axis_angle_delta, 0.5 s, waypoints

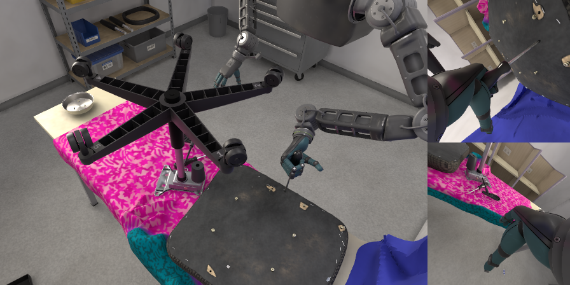R 162 -282 136, 0 0 -100, 100 0 0, 96, tips 15 -12 123, 21 106 124, 4 106 125, -13 107 122. L 374 344 247, 32 93 -20, -91 36 22, 26, tips -23 6 113, 20 -36 72, 5 -34 70, -9 -28 66. Base. Camera 940 666 1023, -41 -57 -71, -81 59 0

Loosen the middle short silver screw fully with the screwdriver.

right position: 0.0 0.0 0.0; thumb: 0.0 0.0 0.0; index: 0.0 0.0 0.0; middle: 0.0 0.0 0.0; ring: 0.0 0.0 0.0
left position: -1.4 7.2 -0.6; rotation: -0.01 -0.01 -1.00 10.3; gripper: 2.5; thumb: 0.0 0.0 0.0; index: 0.0 0.0 -0.1; middle: 0.0 0.0 -0.3; ring: 0.0 0.0 -0.4
base: 0.0 0.0 0.0
